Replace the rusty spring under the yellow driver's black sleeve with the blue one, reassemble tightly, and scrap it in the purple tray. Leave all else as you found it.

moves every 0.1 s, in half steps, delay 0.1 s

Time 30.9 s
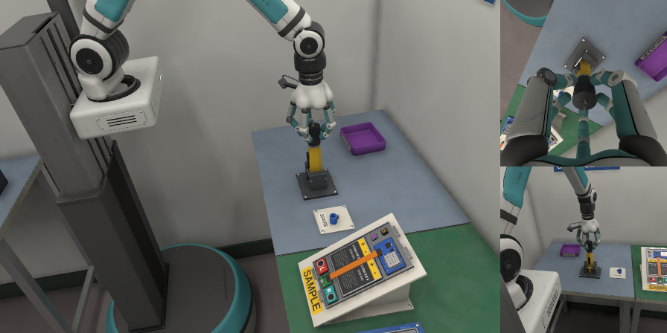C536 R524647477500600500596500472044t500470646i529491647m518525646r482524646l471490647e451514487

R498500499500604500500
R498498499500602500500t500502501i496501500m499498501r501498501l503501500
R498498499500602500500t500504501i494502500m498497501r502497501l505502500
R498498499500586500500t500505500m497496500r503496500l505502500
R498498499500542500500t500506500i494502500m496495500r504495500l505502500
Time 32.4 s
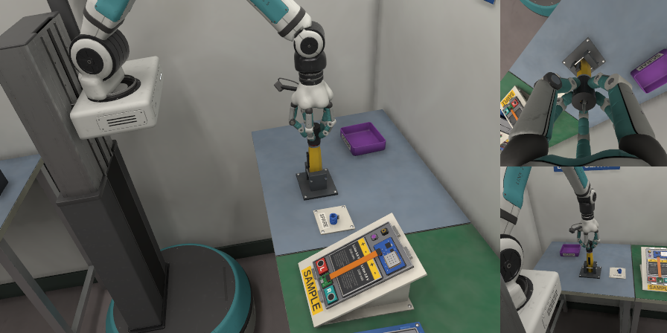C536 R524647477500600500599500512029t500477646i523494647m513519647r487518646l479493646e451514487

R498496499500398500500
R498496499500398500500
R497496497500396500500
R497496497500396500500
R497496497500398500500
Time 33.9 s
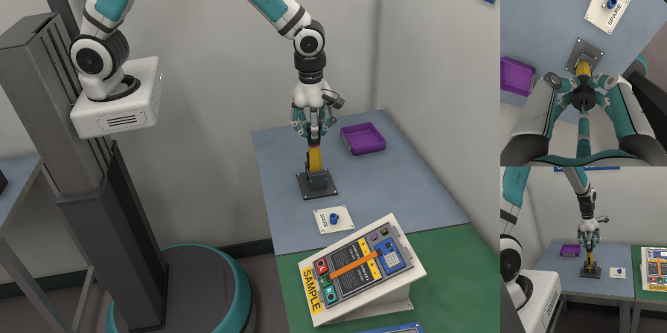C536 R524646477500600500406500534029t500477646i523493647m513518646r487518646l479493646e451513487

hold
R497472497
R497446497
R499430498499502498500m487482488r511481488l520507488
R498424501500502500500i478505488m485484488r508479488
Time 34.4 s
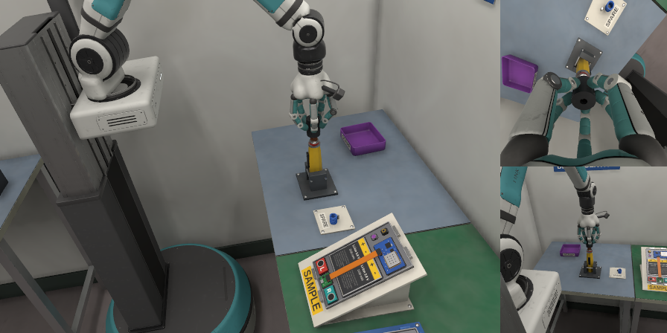C536 R524639477500600500406500534029t500477646i522493647m516516646r490520646l478494646e448511487

R498416509500502500500
R499414519500502500500t500511495i485503492m488490492r503484492l515504492
R500438544i485503493r504484492l515505492
R501470570501502502500m490490493
R501504587l516507491
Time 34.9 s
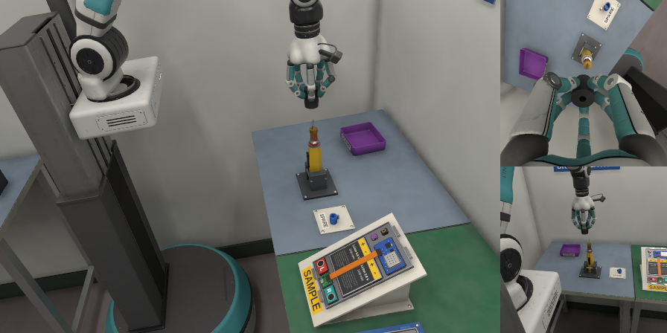C536 R524620484500600500407500536029t500476647i522493647m513517646r487518646l478492647e437504490

R501532591500502500500
R498558582i485502493
R496574568502502499500t500513494i484502493m491489493r506484491l517508490
R498586552t500514493i482503492m489487492r507482490l519509489
R499594540t500516492i480503490m488486490r508480488l521509487
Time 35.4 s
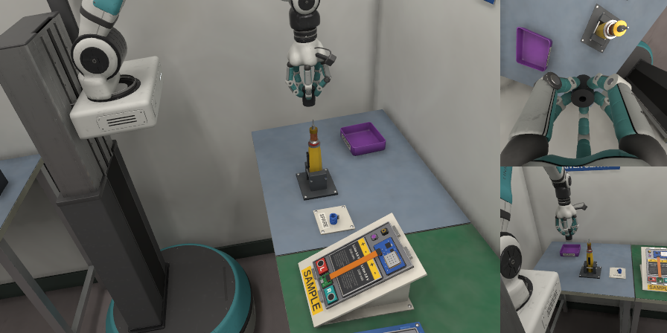C536 R524634507500600500407500537029t500476647i521493647m513517646r487518646l478492647e443507499

R498598530i479503489m487485490r509479488l522510487
R498600521499502498500
R498600515m488485490
R499602511502502499500
R499602504
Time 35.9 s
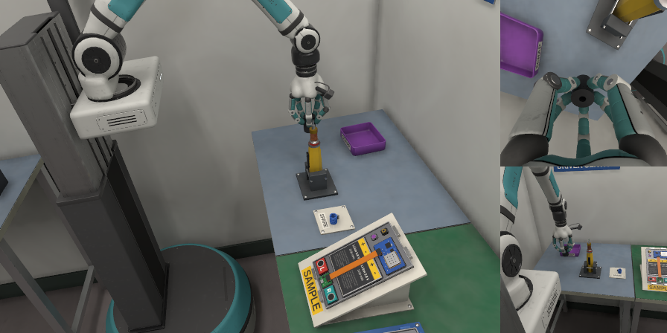C536 R525662514500600499408500538029t500476647i521493647m513517646r487518646l478492647e457520504

R498596501
R498580499499502498500
R498560499
R498538499i480502490m488486490r508479488
R498520499t500513494i485502493m491489493r507485492l517508491
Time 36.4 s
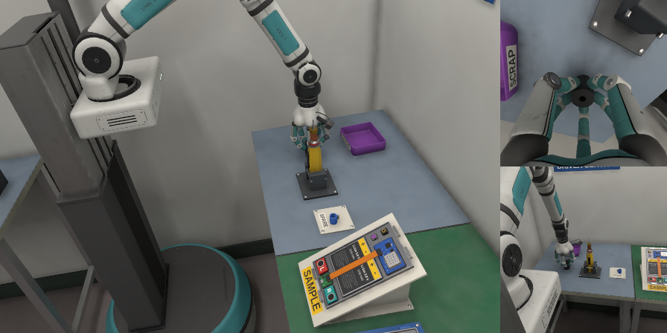C536 R524685515500600499408500540029t500477647i521494647m513517646r487518646l478492647e469536506

R499512498t500504499i495500498m497496498r502494498l506503498
Rt500499500i500499500m500499500r499500500l499500500
Ri500499500m500500499
Rt500499500i500499500m500500499r499500500l499499500
Rt500499500i501500500
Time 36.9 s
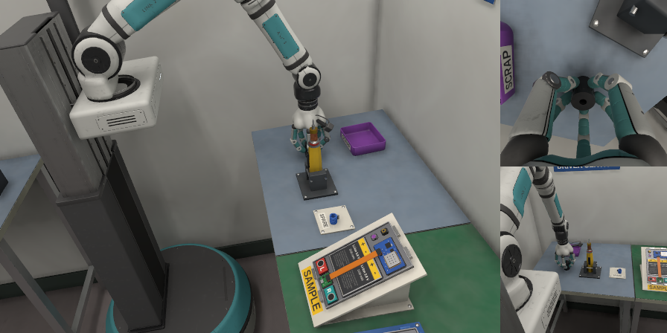C536 R525686515500600500408500540033t500475647i523493647m514519646r486520647l476492647e470538507

Rt500497500i502499500m501502500r499502500l497499500
Rt500493499i508497499m504506500r496505499l493498499
Rt500493500m505507501r495506500l493498500
Rt500496500i505498500r496504500l496499500
Rr498502500
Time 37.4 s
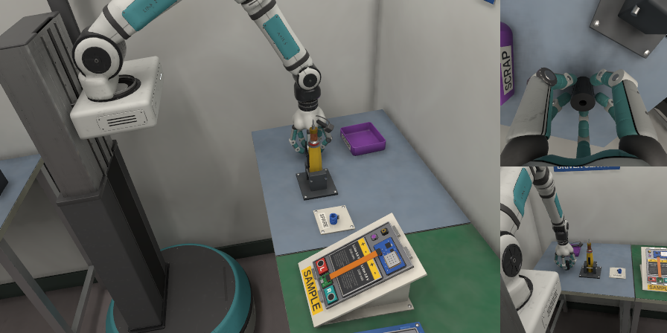C536 R525687515500600500408500540046t500468647i530491646m518524646r482525646l470489646e470538506

Rl500501500
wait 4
R499496496
hold
hold
R498498499
hold
R498494499
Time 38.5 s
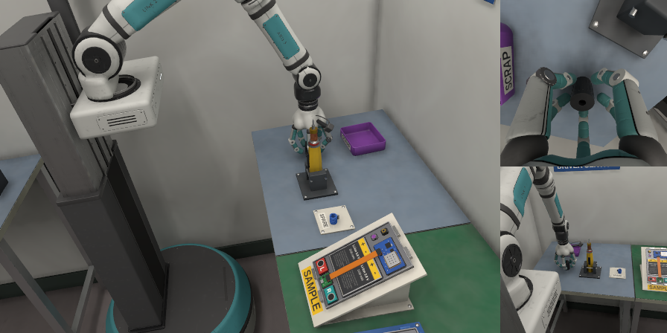C536 R525686515500600500408500540049t500468647i531490647m519526647r481526646l470490647e470538506

R499468498502504499500
R499438498502506499500
R499412498500508500500
R497398497500510500500t500502500i498501500m499499500r501499500l502500500
R498390492500512500500t500505500i495502500m497496500r503497500l505501500
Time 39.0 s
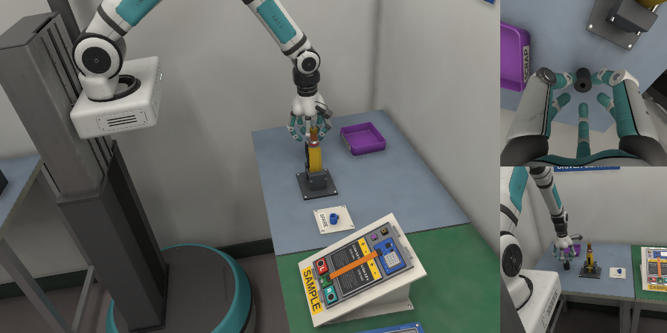C536 R525671515500600500410500544048t500468647i531490647m519526647r481526646l470490647e465529505

R498390486501512502500t500505500i495502500
R498394478501510502500t500505500i495501500m497496500r503497500l505502500
R500396469500510500500t500501500i499500500m499499500r501498500l501501500
R498400457500512500500t500505498i493502497m496495498r503495498l506502498
R497408445501512502500t500501500i499500500m499499500r500499500l501500500
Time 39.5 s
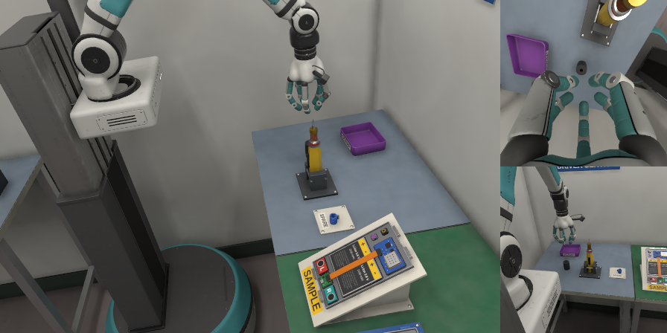C536 R525642509501600500416501554038t500474647i525492647m516522647r484522646l475492647e450513501

R497424428499510502500t500501499i498501499m499498499r501499499l502501499
R499440413498510501500t500504498i493502497m496494497r504495497l507502497
R498462403500512500500t500500501i501500501m500500501r500500501l499500501
R497484401500512500500
R499512421500510500500m502503502
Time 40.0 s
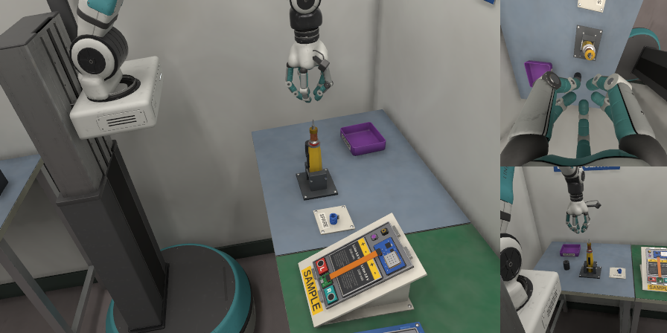C536 R524626487500600500422500563030t500477646i521493645m513518646r486519645l479493645e440505493

R498530449500510500500t500499500
R497528476498510501500
R498516492498506501500
hold
hold
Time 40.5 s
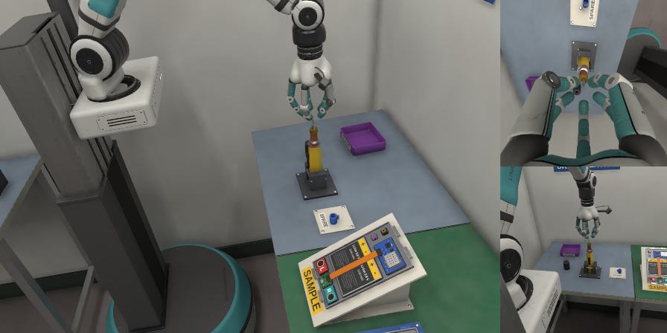C536 R524631477500600500427500569034t500475646i523493647m514520647r485520647l476492647e443507488

hold
R498516499
R498534501
R498544501500502500500
R498546499t500501500i498500500m499498500r501499500l502501500
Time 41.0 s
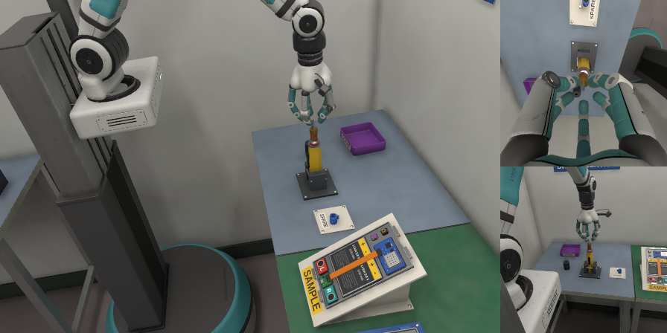C536 R524636477500600500427500569034t500475646i523493647m514520647r485520647l476492647e445509488

R498540499t500505500i495501500m497496500r503496500l505502500
R498528499i494502500m497496500l505502500
R498514501t500505500i494502500m497495500r503496500l506502500
Rt500505500i494502500m497495500r503496500l506501500
Rt500505500i494502500m497495500r503496500l506502500
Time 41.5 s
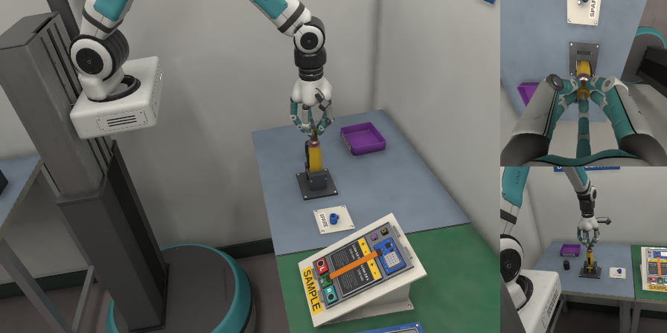C536 R524645477500600500428500569023t500481647i517494647m511515647r488516647l482495647e450513487

Rt500505500i498501499m498497499r503496500l502500499
R498498499t500502499i495502497m497496497r502497498l505502497
Rt500505497i489504494m493491494r506492495l511503494
Rt500509494i484505491m490487491r509488491l516505491
Rt500511494i483505490m490486491r509487491l517506490
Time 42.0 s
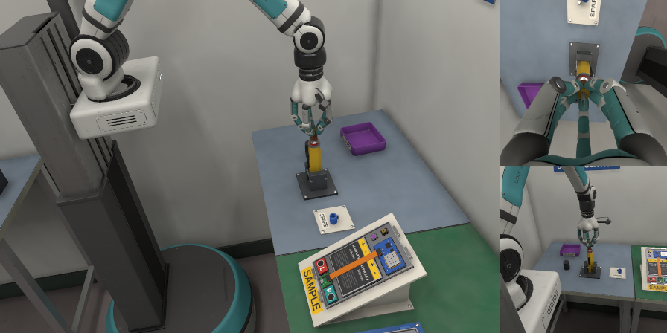C536 R524645477500600500428500569017t500484647i515495647m510513647r490514647l484494647e450513487

R498494499t500510494
R498472499500502500500
R498448499500504500500
R496430499500506500500
R492424494500508500500
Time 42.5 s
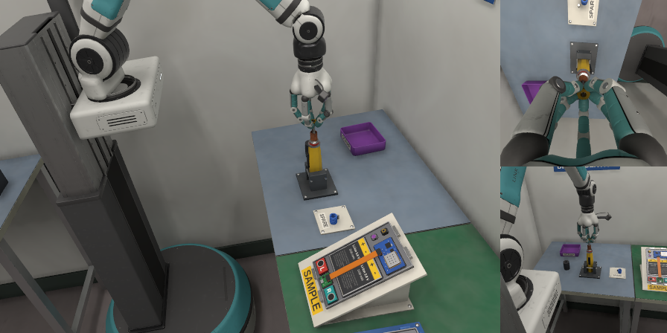C536 R524637477500600500429500571016t500484646i515495647m509513647r490514646l485494647e447510487

R479434477500508500500
R463454456500510500500
R447484438500510500500
R436516427500508500500
R438546428500508500500
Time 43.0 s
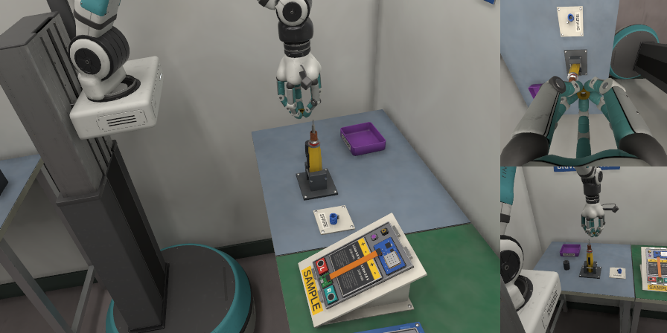C536 R515626466500600500436500576016t500484646i515495647m509513647r490514646l485494647e435503486

R447568438500508500500
R457584452500510500500
R465594464500510500500m492486491l516507491
R473600472498508501500
R480604479498508501500
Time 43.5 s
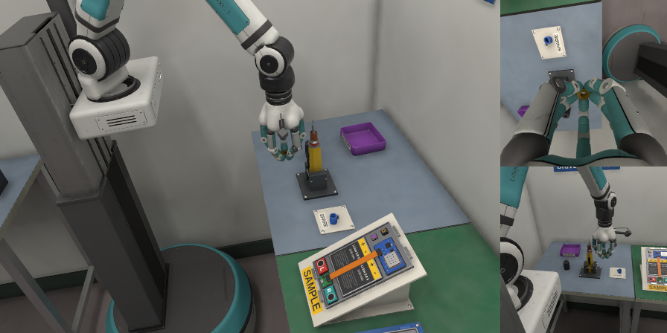C536 R502648452500600501442500582016t500484646i515495647m510513647r490514646l485495647e439507477

R486604485500510500500
R489604489499510498500
R492606494499508498500
R495602497499508498500
R498584499498508499500
